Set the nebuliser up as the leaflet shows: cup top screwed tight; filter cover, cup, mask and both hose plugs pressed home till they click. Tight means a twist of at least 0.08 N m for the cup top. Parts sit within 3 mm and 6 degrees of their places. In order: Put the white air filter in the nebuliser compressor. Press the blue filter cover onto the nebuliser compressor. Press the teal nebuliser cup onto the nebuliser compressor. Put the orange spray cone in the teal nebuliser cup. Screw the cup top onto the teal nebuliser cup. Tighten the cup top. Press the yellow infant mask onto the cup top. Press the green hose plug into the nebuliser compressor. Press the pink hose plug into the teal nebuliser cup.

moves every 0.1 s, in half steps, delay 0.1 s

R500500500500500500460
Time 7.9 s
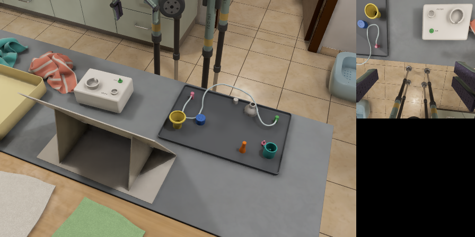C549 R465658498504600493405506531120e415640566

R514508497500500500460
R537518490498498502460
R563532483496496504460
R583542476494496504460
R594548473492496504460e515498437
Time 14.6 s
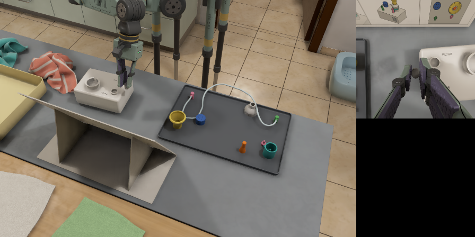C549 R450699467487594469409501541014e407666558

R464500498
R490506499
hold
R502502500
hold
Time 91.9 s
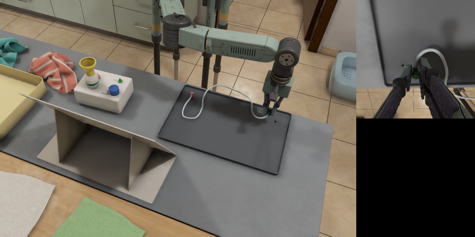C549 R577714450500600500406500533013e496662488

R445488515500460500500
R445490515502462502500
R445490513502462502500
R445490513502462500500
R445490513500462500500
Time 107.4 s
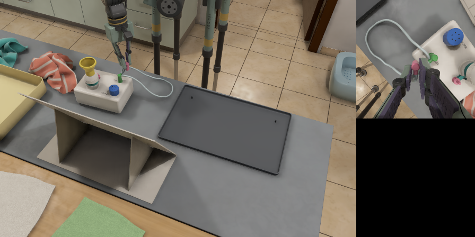C549 R450697492507598483411498454013e409653584

R462494508502538500500
R462496508502538500500e505494518
R462496506500540500500e495516512
R460496506500540500500e495514512
R462496506500538500500
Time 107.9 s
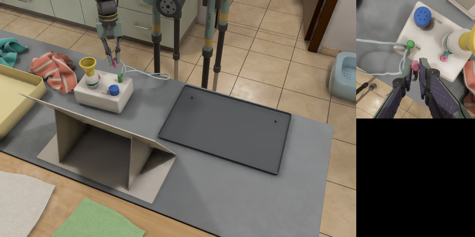C549 R440696494501598482401499489013e410653589

R464498504500536500500
R466498504500538500500
R472500501502536500500e500500500
R476500499500536500500e492518492
R482504495500526500500
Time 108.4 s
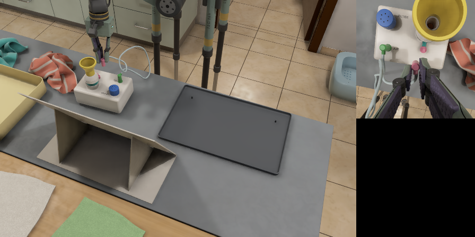C549 R431695495496599483403500522013e410653591

R486504493500516500500
R492504492
R494504492500502500500
R498504494
R500502498
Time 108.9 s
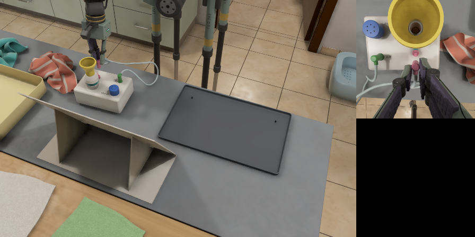C549 R429696493494599484406500533013e410653589

hold
hold
hold
R496504492
R495510484
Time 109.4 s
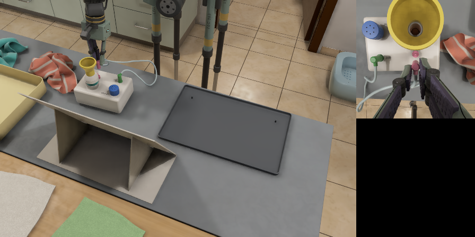C549 R429697493494599484406500533013e410653588

R493514480
R495512482
R497510490
R498508498
R500508500
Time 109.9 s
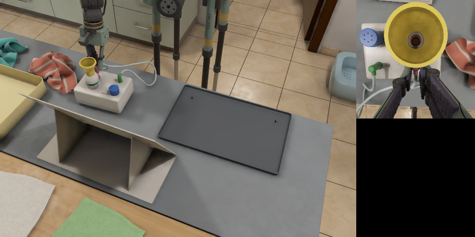C549 R427700489494599484406500533013e409654585

R500508500
hold
hold
hold
R500512500
R500520500
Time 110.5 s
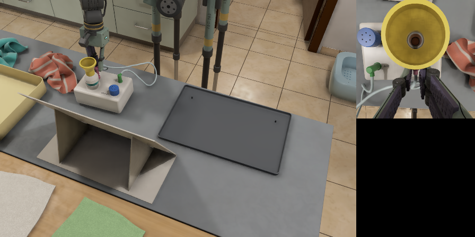C549 R427701489494598484406500533013e409654586

R500526500
R500526500
hold
R500516500
hold
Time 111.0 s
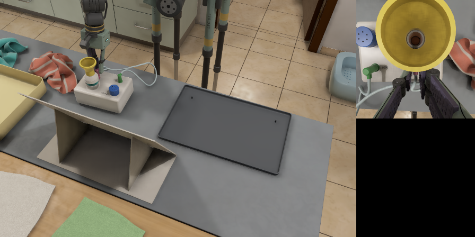C549 R427703489494598483406500533013e409655586

hold
R500506500
R500498500
R500496500
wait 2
R500498500500500500511
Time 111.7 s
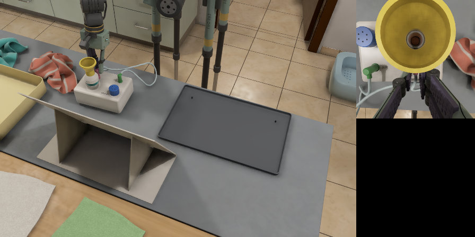C549 R427703489494599484406500533013e409655586

R500500500
hold
hold
hold
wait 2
R503478510500500500536
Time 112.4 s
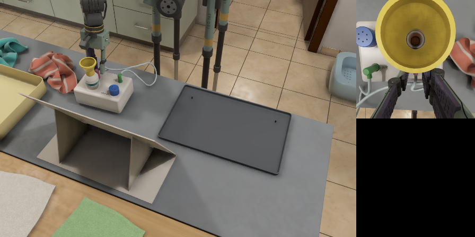C549 R427703489494599484406500533024e409655586

R507454520
R512436539494500502500
R517428553490500503500
R521426563484500505500
R523426563480500507500
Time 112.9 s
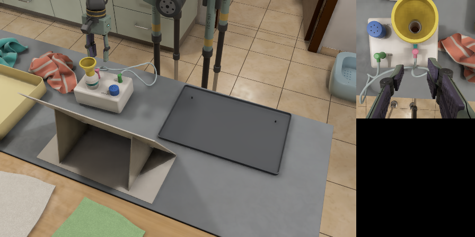C549 R430688498492597478406500533051e413651599

R517442553482500507500
R514456541488500503500
R507476522494500502500
hold
R500500500
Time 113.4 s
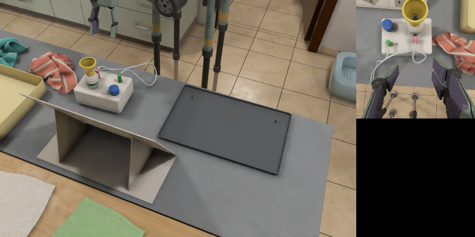C549 R434677509488593466406499533060e416652610

hold
hold
hold
hold
hold
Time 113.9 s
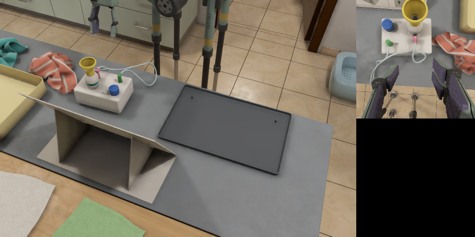C549 R434677509488593466406500533060e416652610

hold
hold
hold
hold
hold
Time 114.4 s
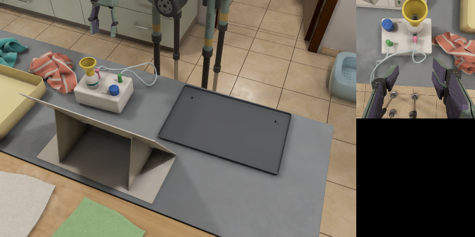C549 R434677509488593467406500533060e416652610

done
